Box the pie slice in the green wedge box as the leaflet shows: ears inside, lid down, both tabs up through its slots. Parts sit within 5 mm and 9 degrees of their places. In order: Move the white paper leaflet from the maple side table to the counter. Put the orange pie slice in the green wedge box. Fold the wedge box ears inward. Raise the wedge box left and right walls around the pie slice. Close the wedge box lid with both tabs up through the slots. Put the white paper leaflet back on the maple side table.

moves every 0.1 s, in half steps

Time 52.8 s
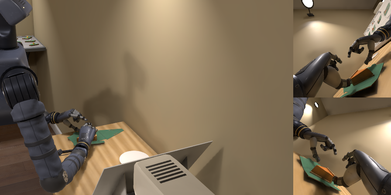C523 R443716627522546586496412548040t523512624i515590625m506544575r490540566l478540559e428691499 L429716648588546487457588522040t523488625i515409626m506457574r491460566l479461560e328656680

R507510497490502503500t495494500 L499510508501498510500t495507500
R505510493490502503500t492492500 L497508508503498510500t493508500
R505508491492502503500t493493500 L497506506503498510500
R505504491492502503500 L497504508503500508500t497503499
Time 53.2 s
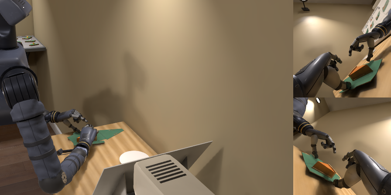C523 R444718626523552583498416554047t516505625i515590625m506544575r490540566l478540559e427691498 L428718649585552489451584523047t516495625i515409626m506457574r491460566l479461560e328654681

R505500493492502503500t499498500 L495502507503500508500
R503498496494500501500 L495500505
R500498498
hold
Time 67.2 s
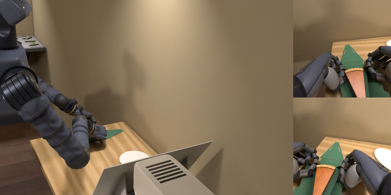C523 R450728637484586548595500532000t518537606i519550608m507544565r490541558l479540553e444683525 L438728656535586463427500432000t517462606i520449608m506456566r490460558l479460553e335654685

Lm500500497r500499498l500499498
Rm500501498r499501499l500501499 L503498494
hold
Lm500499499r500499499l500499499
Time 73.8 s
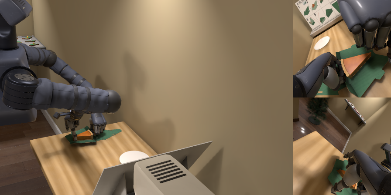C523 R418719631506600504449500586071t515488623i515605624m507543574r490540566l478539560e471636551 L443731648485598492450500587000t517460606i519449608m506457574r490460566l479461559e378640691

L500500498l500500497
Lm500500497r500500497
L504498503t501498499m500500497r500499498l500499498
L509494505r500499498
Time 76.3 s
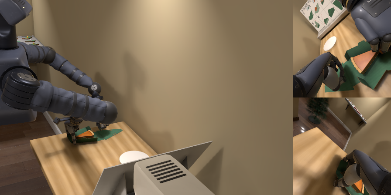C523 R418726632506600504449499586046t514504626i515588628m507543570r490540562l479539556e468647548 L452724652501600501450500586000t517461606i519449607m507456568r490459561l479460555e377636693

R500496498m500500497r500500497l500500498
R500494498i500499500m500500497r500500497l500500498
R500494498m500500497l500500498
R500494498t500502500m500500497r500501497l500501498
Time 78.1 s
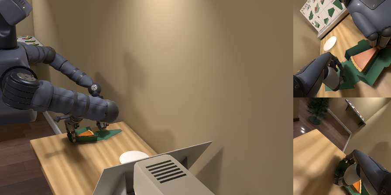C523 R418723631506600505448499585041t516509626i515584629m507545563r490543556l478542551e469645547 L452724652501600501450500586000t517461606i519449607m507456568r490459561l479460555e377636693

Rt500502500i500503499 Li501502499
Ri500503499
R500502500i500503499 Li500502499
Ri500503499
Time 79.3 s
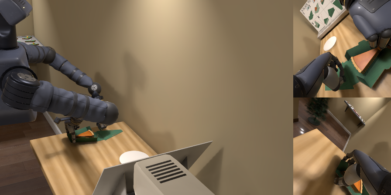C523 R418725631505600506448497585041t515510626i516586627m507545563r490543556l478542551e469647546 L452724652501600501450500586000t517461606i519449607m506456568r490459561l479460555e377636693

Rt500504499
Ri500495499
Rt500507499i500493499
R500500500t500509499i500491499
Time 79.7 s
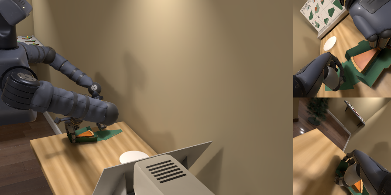C523 R418725631504600506448497585034t515514625i515581626m507545563r490543556l478542551e469647546 L452724652501600501450500586000t517461606i519449607m506456568r490459561l479460555e377636693

Rt501512498i501489498
Rt501513498i501489498
Rt500512498i500490498
Rt500510499i500491499
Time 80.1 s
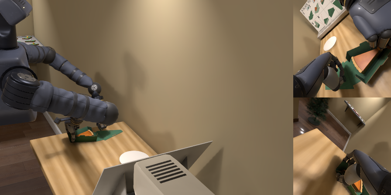C523 R418725631504600506448497585019t516524623i516571624m507545563r490543556l478542551e469647546 L452724652501600501450500586000t517461606i519449607m506456568r490459561l479460555e377636693

Rt500513497i501487497
Rt501512497
Rt501515496i501487497
hold
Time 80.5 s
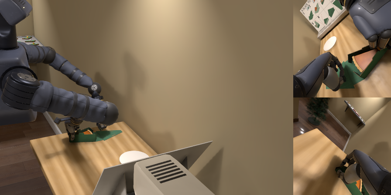C523 R418725631504600506448497585002t516536621i516560622m507545563r490543556l478542551e469647546 L452724652501600501450500586000t517461606i519449607m506456568r490459561l479460555e377636693

Rt500509498
Rt500505499i501495499
Rt500503500i501497500
Rt499500501i500499501
Rt499500501i499500501m500500501r500500501
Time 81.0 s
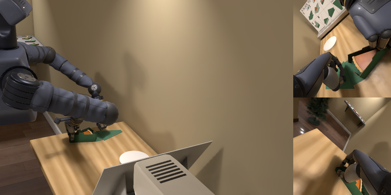C523 R418725631504600506448497585002t516535623i516560624m507545563r490543556l478542551e469647546 L452724652501600501450500586000t517461606i519449607m506456568r490459561l479460555e377636693

Rt499500500m500500502r500499502l500500501
Rt500501500m500499504r500499503l501499503
Rt500501500i500499500m500499504r500499503l501499503
Rt500500501m500499504r500499503l501499503
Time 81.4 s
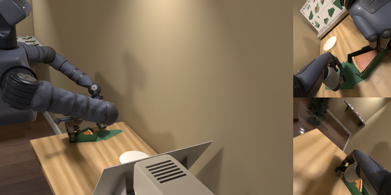C523 R418725631504600506448497585004t515534624i515561625m507544565r490542558l479541553e469647546 L452724652501600501450500586000t517461606i519449607m506456568r490459561l479460555e377636693

Ri500499500m500500504r500499503l500499503
Ri500499500r500499503
Ri500499500m499500503l500500502
Rt500500499i500500499r500500502
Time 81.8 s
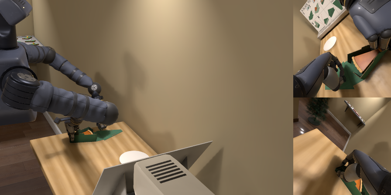C523 R418725631504600506448497585005t515533625i515562625m507544570r490541562l478540557e469647546 L452724652501600501450500586000t517461606i519449607m506456568r490459561l479460555e377636693

Rm500500502
Ri500499500m500500501 Li501501499
Rt500501501i500500501m500500499r500500499
Rt500500501i500500501
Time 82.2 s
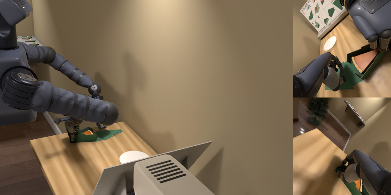C523 R418725631505600506448497585006t515532624i515563626m506543572r490541563l479540557e469647546 L452724652501600501450500586000t517461606i520449607m506456568r490459561l479460555e377636693

Rt500498501i500502500
hold
hold
Rt500500499
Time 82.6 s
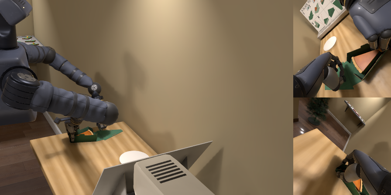C523 R418725631505600506448497585010t515529625i515566626m506544571r490541563l479540557e469647546 L452724652501600501450500586000t517461606i520449607m506456568r490459561l479460555e377636693

Rt500501499
Ri500499499
hold
Ri499498500 L496500497500500502500
Rt500503499i500498500m500500504r500499503l500499502 L481500489497500506500
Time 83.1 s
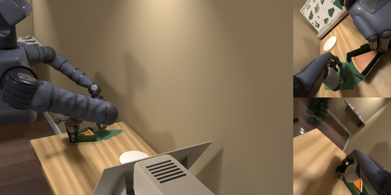C523 R418725631505600506448497585010t515529625i515566625m506543571r490541563l479540557e469647546 L452724652501600501450500586000t517461606i520449607m506456568r490459561l479460555e377636693

Rt500505499i500496499m500500501r500500501l500499501 L466498483495500509500i500502499
Ri501496499m500500499r500500499l500500499 L462500480494502511500e489494504
Rt500505499i501496499 L466502481495502509500e493494503
Rm500500497r500500498l501501498 L472508484495500509500
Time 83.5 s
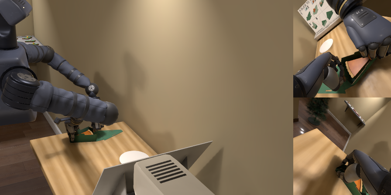C523 R418725631505600506448497585006t515532624i516564625m506543571r490541563l478540557e469647546 L445724647494600497451500587000t517461606i520449607m506456568r490459561l479460555e375635694

Rr500501498l501501498 L478512487495500507500i500502499
L487514492497500504500
Rl500500499 L494512497
L498508500
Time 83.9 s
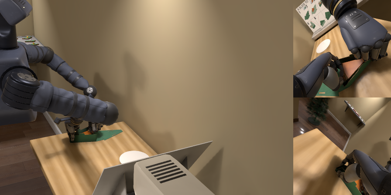C523 R418725631505600506448497585005t515533624i516563625m506543569r490541561l479540555e469647546 L441726646491599495450500587000t517461606i520449607m506456568r490459561l479460555e374637693

L500506500
Lt501496499i500503499
Li500504499m500499498r500499498l500499499
L498502498l500499498
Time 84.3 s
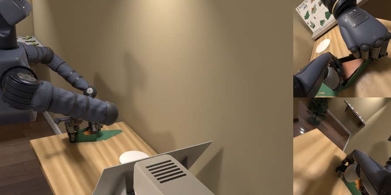C523 R418725631505600506448497585005t515533624i516563625m506543569r490541561l479540555e469647546 L442727646491599495450500587000t517460606i519450607m506456568r490459560l479460555e374637693

L499502496m500499498r500499498
L499502496m500500498
L497502495r499500499l500500499
L497502495
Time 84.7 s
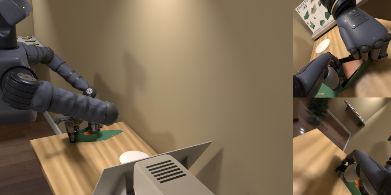C523 R418725631504600506448497585005t515533624i516563625m506543569r490541561l479540555e469647546 L441727645491599495450500587000t517461606i519450608m507456565r490458558l478459553e374637693

L497502495
hold
L500500498
L500494500r500499499
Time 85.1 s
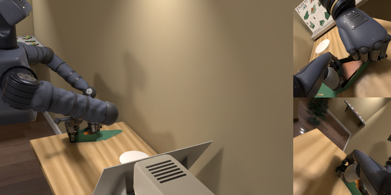C523 R418725631504600506448497585005t515533624i516563625m506543569r490541561l479540555e469647546 L441727644491599495450500587000t517461606i519450608m507456565r490458558l478459552e374637693

Rt501502500 L502488500
Rm500500499 L509480505503500496500
L519478511505500493500
L534482519506500489500
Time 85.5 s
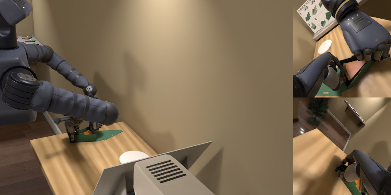C523 R418725631505600506448497585005t516533624i516563625m506543568r490541561l479540555e469647546 L444723646494600497450500587000t517461606i519450608m507456565r490457557l478459552e374636694

L541488522506500489500
Rt500501500i500499500m500500501 L540496520505500491500e519498497
Ri499500500r500500501l500500501 L532502517505500491500i501503498
Rm500500502 L519502509t500497499i500502499m500500501r500501501l501500501
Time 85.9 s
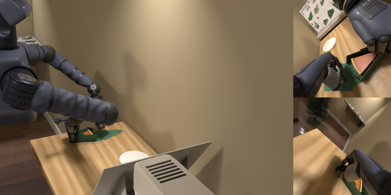C523 R418725631504600506448497585005t516533624i516564625m506543569r490541561l479540555e469647546 L451723650501600501450500587000t517461606i519450608m507456565r490457557l478459552e376635693

Rt500501500m500500502r500499502l500499502 L506500503t500498499i500501499m500500502r500501502
Rm500500502 Lr500501502l500501502
Rt500500499m500500502r500499502 Lm500500502r500500502
Rl501500501
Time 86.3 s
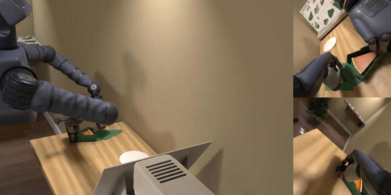C523 R418725631505600506448497585007t516532624i515564625m507543571r490540563l478539557e469647546 L452723651502600501450500587000t517461606i519449608m507456567r490458560l478460554e377635693

Ri500499500 Lr500500501
Rt499502500i500498500m500500501 Lm500500501
Rt500507499i501493499m500500499r500501499l500500499 Lt501499499l501500500
Ri501492498m500500497r500500497l500500498 Li501501499
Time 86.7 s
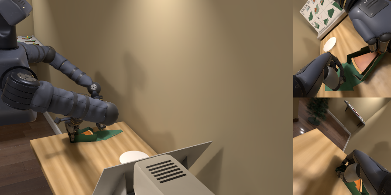C523 R418725631505600506448497585006t515532624i515564625m507543572r490540564l479539558e469647546 L452723651502600501450500587000t517461606i519449608m507456568r490459560l478460554e377635693

Rt501505499i501495499 L494500497498500502500
Rt500502500i500499500m500500498r499500497l500501498 L481502491497500506500
Rt500501500m500501499r499501499 L468504485495500509500
Rm500501500 L464506483494502511500
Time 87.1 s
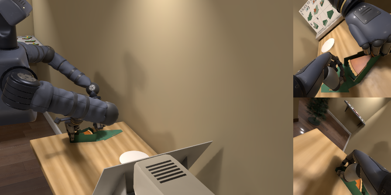C523 R418725631504600506448497585003t516535624i516561625m507544568r490541560l478540555e469647546 L447723648497600498450500587000t518461606i520449608m507456568r490459560l479460555e375636693

Rm500500501r500500501l500500501 L468508485494502511500t500498499
Rt500501500i500499500m500500502r500500502 L474512486495500509500i500502499
Rm499500502r500500502l501499502 L481514489497500508500
Ri500499500m499500502r500500502 L491512495
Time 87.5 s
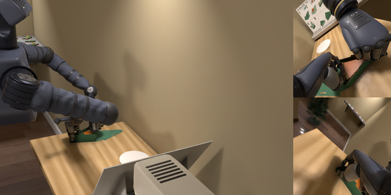C523 R418725631504600506448497585003t515534625i515562625m506544570r490541562l479540557e469647546 L442726646491599495451500587000t517461606i520449608m507456568r490459560l479460555e374637693

Ri500499500 L496510497
Rm500500502r500500501l500500501 L498508500
Rt499501500r500500501 L500506500
Lt500497498i500503498
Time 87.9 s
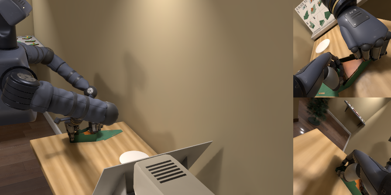C523 R418725631505600506448497585004t515534625i515562626m506543572r490541564l479539558e469647546 L442727646491599495451500587000t517461606i520449607m507456568r490459560l479460555e374638693

Rr500500501 L498502498m500500498r500500499l500500499
L498502498t501496499r500499498l500499498
Rt500501499 L499502496m500500497
L499502496r500499498
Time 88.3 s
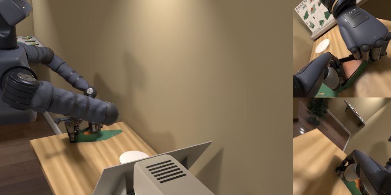C523 R418725631504600506448497585004t515534625i515562626m506544572r490541564l478539558e469647546 L442727645491599495451500587000t517460606i519449607m507456566r490458559l478459553e374638693

Rl500500501 L497502495
L497500495
L497500495
Ri500499499 Lt501497499i501503499
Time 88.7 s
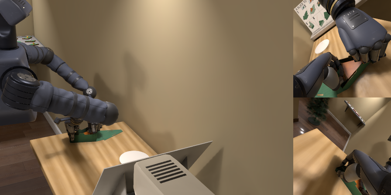C523 R418725631504600506448497585004t515533624i515562626m506544572r490541565l478539559e469647546 L441727644491599495451499587000t517460606i519449607m507456565r490457558l478459552e374638693

hold
L500494500e502492502
R500500500i500499500 L504488501500500498500i500504498e499488504
L511480506501500494500t501496498e499486504
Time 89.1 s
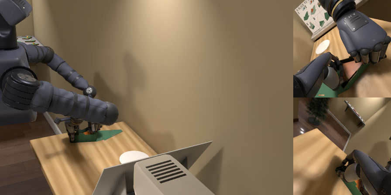C523 R418725631505600506448497585004t515533624i515562625m506544573r490541565l478539559e469647546 L441726644491599495451500587000t517460606i520449607m507456565r490457558l478459552e374636693

L518478513503500492500e497488504
L534482519505500491500
L543490522508500489500
L542496520506500489500
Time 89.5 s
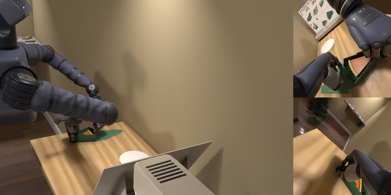C523 R418725631505600506448497585005t515533624i515563625m506544573r490541565l478539559e469647546 L449722649499600500451500587000t517460606i519450607m507456565r490457558l478459552e375635694

L530502516503500492500
L517502509503500496500t500498499i500502499
Lm500500502r500501501l501500501
Li500501499r500501502l501501502
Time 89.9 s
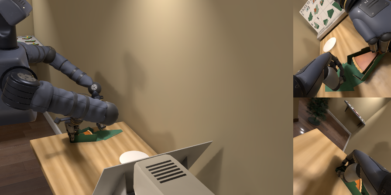C523 R418725631505600506448497585005t515533624i515562625m506544573r490541565l478539559e469647546 L452723650501600501451500587000t517460606i519449608m507456566r490458558l479459553e377636693

L500500500t501499499m500500502
Lm500500502
Lr500500501
Rt500501500i500499500 L502500502t500500499i500500499
Rt500501500i500499500 L509500505503500496500t499507501i499492501m500500502r500500502l500500502
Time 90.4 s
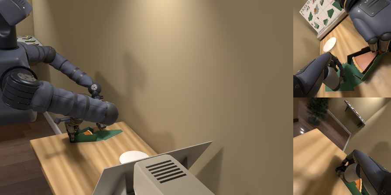C523 R418725631504600506448497585005t515533624i515563626m506544573r490541565l478539559e469647546 L452723651501600501451500587000t517461606i519449607m507456568r490458560l479460554e377636693

R500500498t500499500i500501500 L521500511503498492500t498516501i497480501m499500505l500500503
Rt500497500i500503500 L530500516505498491500t498518500i497476500m499500505r500500502l500500503
L535502521506500489500t499514501m500501504r500500502
L539502522508500487500t500508500m500500502r500500502l500500502
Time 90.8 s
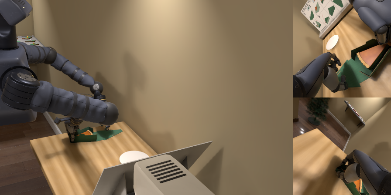C523 R418725631505600506448497585009t515531625i515565626m506544573r490541565l478539559e469647546 L457723654507600504450500587020t516477606i517427608m506456573r490459562l479460557e378637692

L537502522508500487500i500498500r500500502e515500496
L535502521506500487500i500501500
Ri500500499 L533504521506500489500i500501500r500501501l500501501
L534506517505500491500r500501501
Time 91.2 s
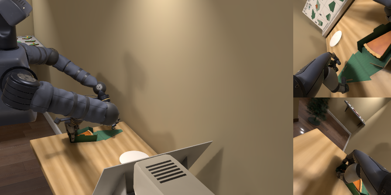C523 R418725631505600506448497585011t515529625i515567626m506544573r490541565l478539559e469647546 L466723659517598509450500587027t516482607i516424607m506456574r490459565l478460559e381638691

Rt500500499 L530508516505500491500
L528510516505500491500r500501501l501500500
Ri499501500m500500502r500500501l501500501 L526510514505500493500
Rt500505499i500497499m500500501l501500500 L526512514505500493500
